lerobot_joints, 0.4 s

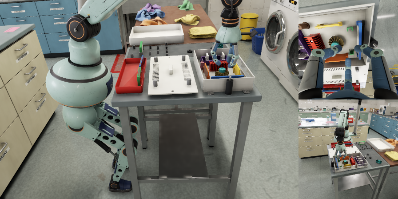R joints 21 40 62 4 69 106, 568 -222 94, 0 0 -100, -63 -78 0, 38, tips 0 -27 147, 23 14 147, -23 13 147. Torso joints 202. Base. Camera 276 -1119 513, -3 84 -54, 100 -1 -7
{"j1.pos": 21.2, "j2.pos": 39.5, "j3.pos": 62.1, "j4.pos": 4.2, "j5.pos": 68.5, "j6.pos": 106.3, "grip.pos": 27, "thumb_x.pos": 0.0, "thumb_y.pos": -27.2, "thumb_z.pos": 146.7, "index_x.pos": 23.1, "index_y.pos": 13.6, "index_z.pos": 147.0, "middle_x.pos": -23.2, "middle_y.pos": 13.5, "middle_z.pos": 146.7, "t1.pos": 201.9, "forward.pos": 0.0, "left.pos": 0.0, "turn_left.pos": 0.0}

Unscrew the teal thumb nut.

{"j1.pos": 17.5, "j2.pos": 38.1, "j3.pos": 65.6, "j4.pos": 3.5, "j5.pos": 66.5, "j6.pos": 157.9, "grip.pos": 28, "thumb_x.pos": 0.0, "thumb_y.pos": -27.9, "thumb_z.pos": 146.6, "index_x.pos": 24.2, "index_y.pos": 14.4, "index_z.pos": 147.0, "middle_x.pos": -24.5, "middle_y.pos": 14.1, "middle_z.pos": 146.7, "t1.pos": 201.9, "forward.pos": 0.1, "left.pos": 0.0, "turn_left.pos": 0.0}
